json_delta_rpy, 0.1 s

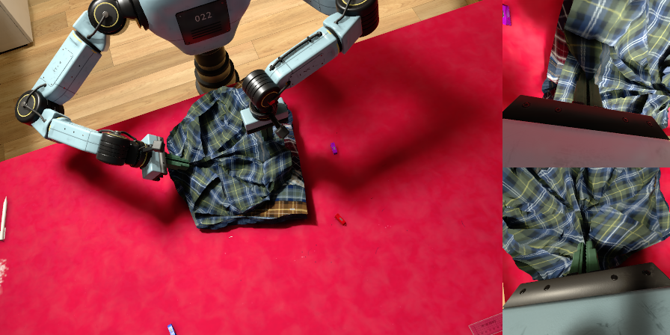R 410 -183 67, 9 66 -74, 99 -13 0, 3. L 425 59 95, 1 0 -100, -1 -100 0, 2. Camera 991 -78 1108, -43 6 -90, 32 94 -9

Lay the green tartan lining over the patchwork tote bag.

{"right": {"position": {"x": 0.1, "y": -0.1, "z": -5.7}, "rotation": {"roll": 0.2, "pitch": 0.0, "yaw": -0.1}, "grip": 0.00}, "left": {"position": {"x": 0.5, "y": -0.3, "z": -5.7}, "rotation": {"roll": 0.0, "pitch": 0.2, "yaw": 0.0}, "grip": 0.00}}
